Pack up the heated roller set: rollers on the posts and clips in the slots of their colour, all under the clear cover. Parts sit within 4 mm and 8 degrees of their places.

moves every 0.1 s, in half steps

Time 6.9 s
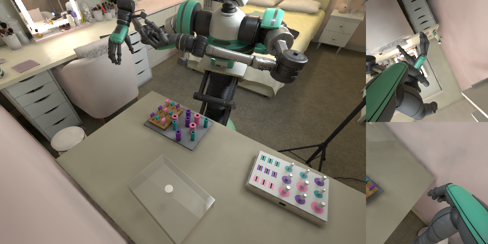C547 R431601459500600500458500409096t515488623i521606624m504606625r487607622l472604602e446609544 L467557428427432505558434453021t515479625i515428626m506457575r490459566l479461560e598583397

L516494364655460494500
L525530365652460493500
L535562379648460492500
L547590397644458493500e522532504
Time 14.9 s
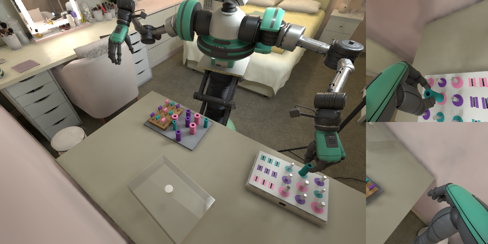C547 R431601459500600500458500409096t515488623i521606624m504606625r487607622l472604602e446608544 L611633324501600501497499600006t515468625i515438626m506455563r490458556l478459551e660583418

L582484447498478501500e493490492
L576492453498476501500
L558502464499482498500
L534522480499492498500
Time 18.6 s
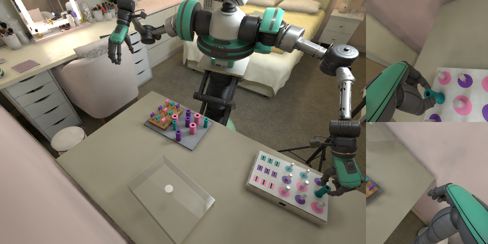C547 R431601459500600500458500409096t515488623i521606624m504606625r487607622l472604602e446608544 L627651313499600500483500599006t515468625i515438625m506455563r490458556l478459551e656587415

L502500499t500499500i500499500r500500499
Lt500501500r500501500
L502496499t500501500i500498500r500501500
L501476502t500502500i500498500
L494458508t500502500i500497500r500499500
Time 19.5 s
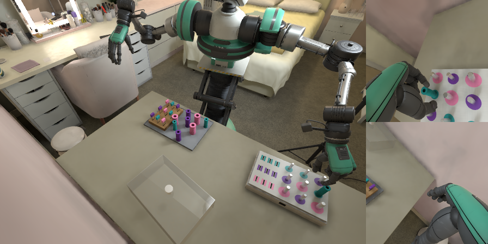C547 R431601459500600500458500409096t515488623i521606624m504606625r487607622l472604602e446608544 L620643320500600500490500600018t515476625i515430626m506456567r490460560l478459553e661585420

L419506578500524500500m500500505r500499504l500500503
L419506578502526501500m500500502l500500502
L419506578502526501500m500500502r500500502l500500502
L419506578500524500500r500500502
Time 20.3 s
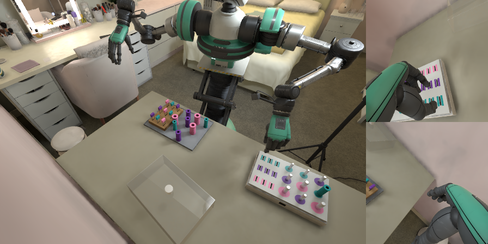C547 R431601459500600500458500409096t515488623i521606624m504606625r487607622l472604602e446608544 L582645357500600500529500596019t515477624i515430626m506457574r490460566l479461559e664584422

L419506578500524500500l500500501
L421506578500524500500
L421506578502524499500
L421506578502524499500e465508467
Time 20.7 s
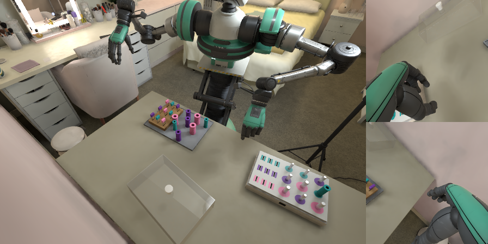C547 R431601459500600500458500409096t515488623i521606624m504606625r487607622l472604602e446608544 L565647374501600500546500589019t515477624i515430626m506457574r490460566l478461560e659587417

L419504578501524502500
L418504576500524500500
L420506576500524500500
L421506578500526500500
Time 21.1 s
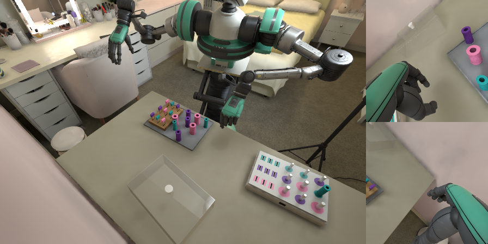C547 R431601459499600500458500409096t515488623i521606624m504606625r487607622l472604602e446608544 L547648391500600499561500579019t515477624i515430626m506457574r490460566l478461560e648591409

L423506577500526500500e431516464
L427510572502522499500e428514467
L446520551500516500500
L469530530501508502500
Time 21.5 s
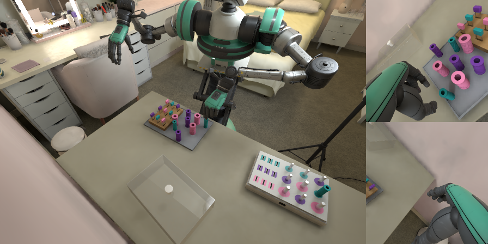C547 R431601459500600500458500409096t515488623i521606624m504606625r487607622l472604602e446608544 L532651405501600499573500568019t515477624i515430626m506457574r490460566l478461560e633595403

L489522512501504502500
hold
L500500500
hold
L500500500
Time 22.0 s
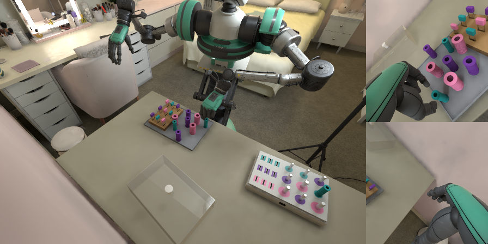C547 R431601459500600500458500409096t515488623i521606624m504606625r487607622l472604602e446608544 L531654407500600500574500567019t515477624i515430626m506457574r490460566l478461560e632596402

L499512502
L499526502
L499530502
L500526500
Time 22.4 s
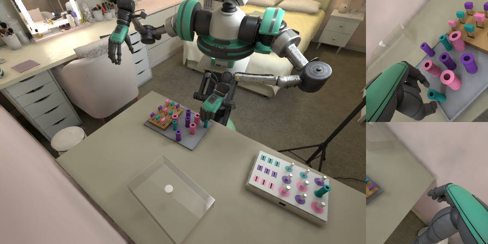C547 R431601459500600500458500409096t515488623i521606624m504606625r487607622l472604602e446608544 L530658407500600500574500567019t515477624i515430626m506457574r490460566l478461560e631599403

L500516500
hold
hold
hold
Lt500496500i500506500
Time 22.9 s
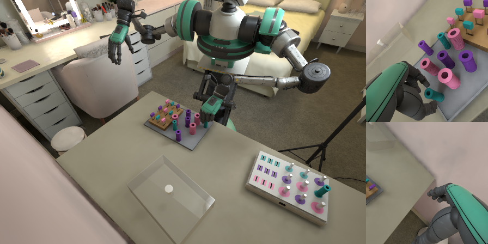C547 R431601459500600500458500409096t515488623i521606624m504606625r487607622l472604602e446608544 L530661407500600500574500567019t515477624i515430626m506457574r490460566l478461560e631600403

hold
Lt500496500i500506499
Lt500496500i500506499
Li500505500
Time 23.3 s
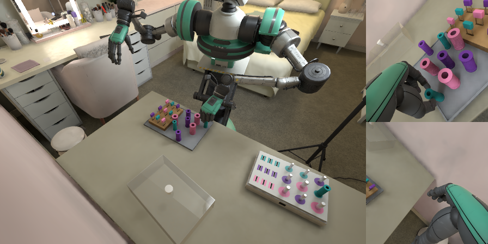C547 R431601459500600500458500409096t515488623i521606624m504606625r487607622l472604602e446608544 L530661407500600500574500567010t515472624i515438625m506457574r490460566l478461560e631600403

Lt500497500
Lt500499500i500501500
Lt501493499i501505498m500500499r500499499l501500498
Lt501488497i502511496m500500497r500500497
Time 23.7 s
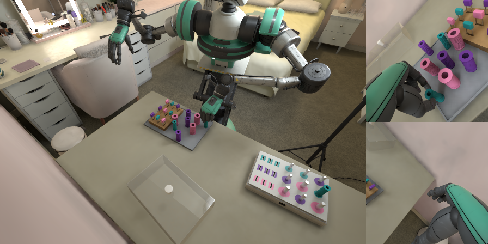C547 R431601459500600500458500409096t515488623i521606624m504606625r487607622l472604602e446608544 L530660407500600500574500567008t515471624i516439625m506456574r490460565l479461559e631600403

Lt501486496i502512496l501500497
L504486499t501485496i502513496m500500497r500500497
L507464496t501486496m500500497r500500497l500500497
L523454481500494500500i502514495m500500497e525470501
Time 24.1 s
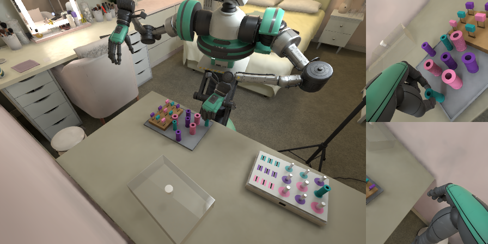C547 R431601459500600500458500409096t515488623i521606624m504606625r487607622l472604602e446608544 L532656406500600500574500567007t515470624i516439625m507456570r491460561l479461556e632598403

L548458459500484500500m500500497r500500497l500500498e550466512
L571468444500476500500m500500497r500500497l500499498e568470526
L581476434500474500500e573472535
L585482433502474499500m500500497r499499498l500499498e570474540
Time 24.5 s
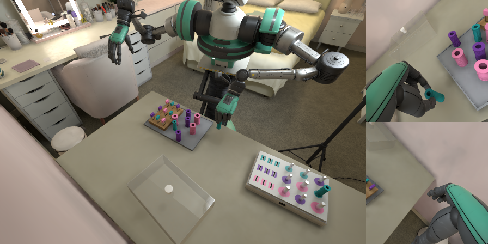C547 R431601459500600500458500409096t515488623i521606624m504606625r487607622l472604602e446608544 L547649394500600500561500579007t515470624i516440625m507456567r491460558l479460553e646591408

L584482431500474500500
L584482431499472498500m500500497l500499498
L584482431499472498500m500499498r500499499
L584482431500474500500
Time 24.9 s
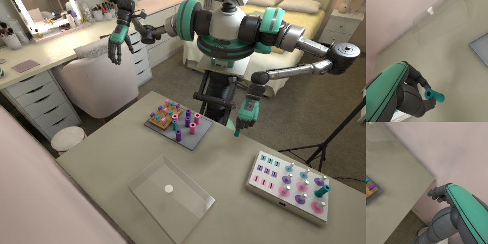C547 R431601459500600500458500409096t515488623i521606624m504606625r487607622l472604602e446608544 L565645379500600500544500590007t515470624i516440625m507456563r490459557l478459551e659587417

L584482431500474500500
L584482431499474498500r500499499
L584480431499474498500
L585482433500474500500
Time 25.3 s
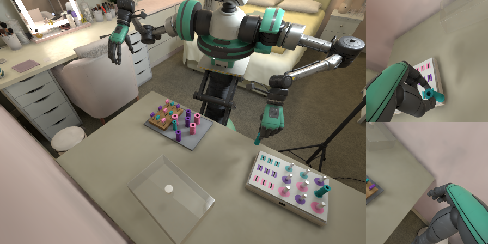C547 R431601459500600500458500409096t515488623i521606624m504606625r487607622l472604602e446608544 L584641364500600500525500597007t515470624i516440625m507455563r490458556l478458551e666584425

L584482431500474500500
L586482431499474498500
L584480431499474498500
L585482433500474500500
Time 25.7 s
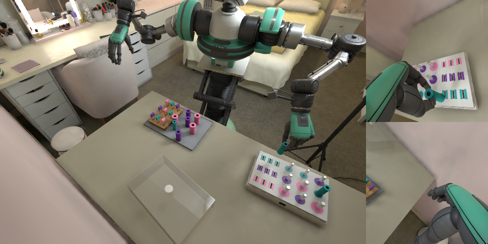C547 R431601459500600500458500409096t515488623i521606624m504606625r487607622l472604602e446608544 L600638350500600501508499600007t515470624i516440625m507455563r490458556l478458551e669582429

L584482431500474500500
L581486434499474498500
L574490441499474498500
L557502454498480499500
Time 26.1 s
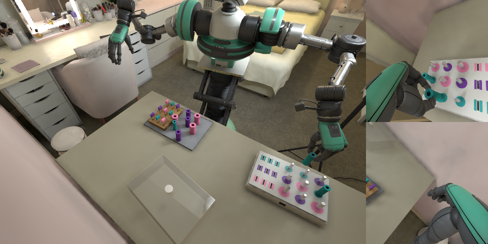C547 R431601459500600500458500409096t515488623i521606624m504606625r487607622l472604602e446608544 L618635336500600501488499599007t515470624i516440625m507455563r490458556l478458551e668582428

L534520473498490499500
L515524487
L503514497
L500504500500500500500
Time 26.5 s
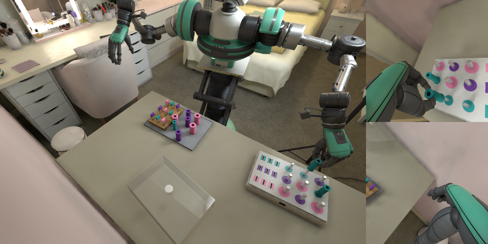C547 R431601459500600500458500409096t515488623i521606624m504606625r487607622l472604602e446608544 L623639332501600501484500599007t515470624i516440625m507455563r490458556l478458551e667583427

hold
hold
L499502502498500501500
L499506502
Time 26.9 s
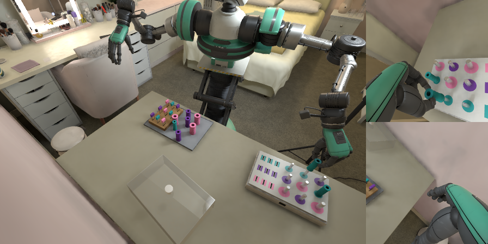C547 R431601459500600500458500409096t515488623i521606624m504606625r487607622l472604602e446608544 L622639332500600500484500599007t515470624i516440625m507455563r490458556l478458551e667583427

L500512500498500501500
L501516498
L501522498
L500528500
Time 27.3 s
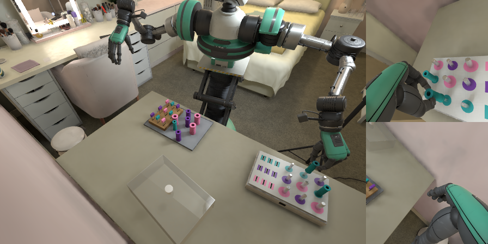C547 R431601459500600500458500409096t515488623i521606624m504606625r487607622l472604602e446608544 L623643332500600499484501599007t515470624i516440625m507455563r490458556l478458551e667583427

L501534502
L500536500
L500532500
L501526502
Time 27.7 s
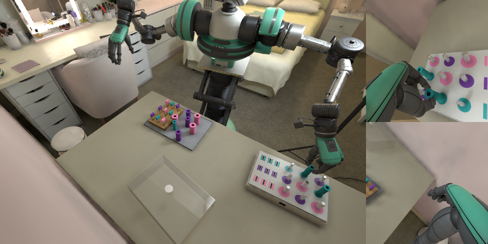C547 R431601459500600500458500409096t515488623i521606624m504606625r487607622l472604602e446608544 L623650332500600500484500599007t515470624i516440625m507455563r490458556l478458551e667585426

L500514500
L500504500
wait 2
Lt501489497i501510497r500499500
L500500500t500496499i500503499
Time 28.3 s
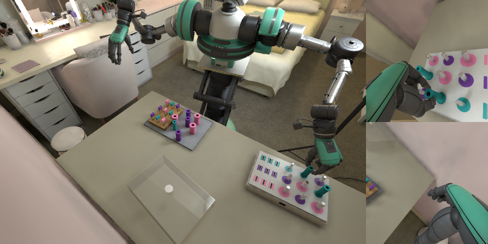C547 R431601459500600500458500409096t515488623i521606624m504606625r487607622l472604602e446608544 L623652332500600499484501599008t515470624i516440625m507455563r490458556l478458551e666585426

Lt500501500i500499500r500501500
L500496500t500501500i500499500r500501500
L498478501t500502500i500499500
L493458504t500502500i500498500
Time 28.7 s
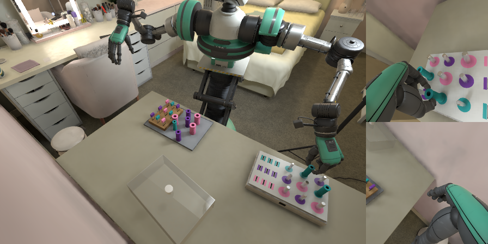C547 R431601459500600500458500409096t515488623i521606624m504606625r487607622l472604602e446608544 L622650332500600499484501599010t515472624i515437625m507455563r490458556l478458551e667585426

L472456517500508500500t500506500i500493500m500500502r500500501l500501501
L448468530500516500500t500510500i499488500m500501505r500502503l501502503
L427486542500520500500m500501504r500501506l500502505
L413500551502522499500i500493500m499500506r500501504l500501503
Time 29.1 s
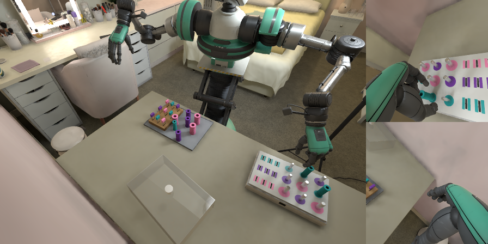C547 R431601459500600500458500409096t515488623i521606624m504606625r487607622l472604602e446608544 L610643340500600499496501600025t515481624i515426625m507456567r490460561l478461555e667584427

L408506554502524499500m499500506r500500503l500500502
L407506552500526500500m500500506r500500502l501500502
L406504555501526502500
L408504554501524502500r500500502
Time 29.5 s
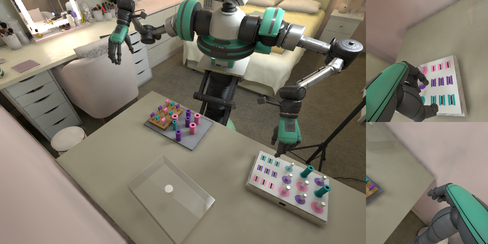C547 R431601459500600500458500409096t515488623i521606624m504606625r487607622l472604602e446608544 L592644350500600499513501599027t515483624i515424625m506456574r490460563l479461557e665586424

L408506554500524500500r500500502l500500502e475506472
L408506554500526500500
L408504554502526499500r500500502l500500502
L408506554502524499500
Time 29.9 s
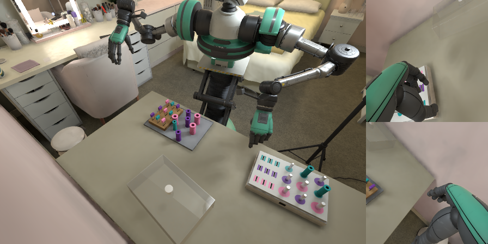C547 R431601459499600500458500409096t515488623i521606624m504606625r487607622l472604602e446608544 L569646364501600500533500594027t515483624i515424625m507456574r490460565l479461559e659588418

L407504552501524502500
L408504554501526502500
L408504554500526500500e447516463
L408506554500524500500e439514462
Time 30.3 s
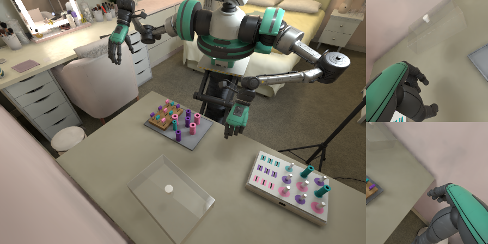C547 R431601459499600500458500409096t515488623i521606624m504606625r487607622l472604602e446608544 L549647376501600499550500586027t515483624i515424625m507456574r490460566l479461560e648592410

L408506554500524500500e435516465
L408504554500526500500e433520470
L410504554500526500500e428518473
L410506554501524502500e424514476
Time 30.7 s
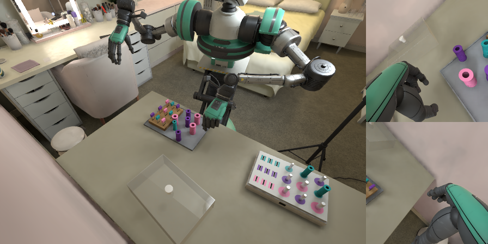C547 R431601459499600500458500409096t515488623i521606624m504606625r487607622l472604602e446608544 L531648386501600499564500577027t515483624i515424625m507456574r490460566l479461560e633596403

L409508552501524502500
L416510548500524500500
L442520536500516500500
L467528522501508502500
